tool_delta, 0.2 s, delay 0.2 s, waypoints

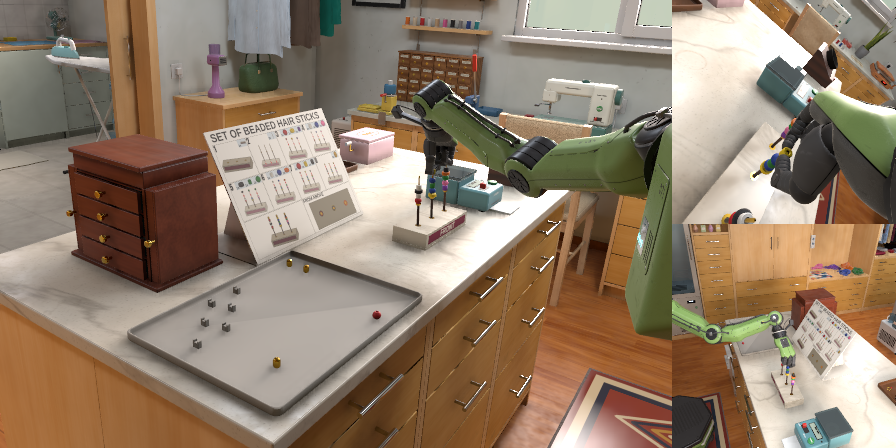R 251 400 1387, 0 100 -1, 47 1 88, 1, tips 18 34 106, 18 57 108, 7 44 64, -10 43 57. Base. Camera 551, 1 36 93, 100 -4 0

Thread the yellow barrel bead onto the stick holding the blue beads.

R500500506500500499499t500504498i501495497m500500500r500500500 B500500500
